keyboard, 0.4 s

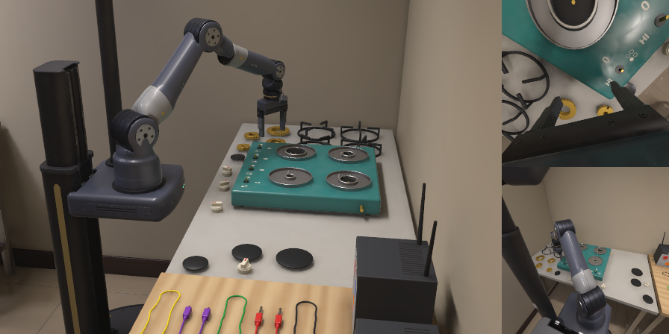R 75 703 2042, 0 100 0, -75 1 -67, 94. Base. Camera 1650, 0 38 92, 100 0 0

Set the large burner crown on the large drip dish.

> f1 w2 B 0 96 0.0
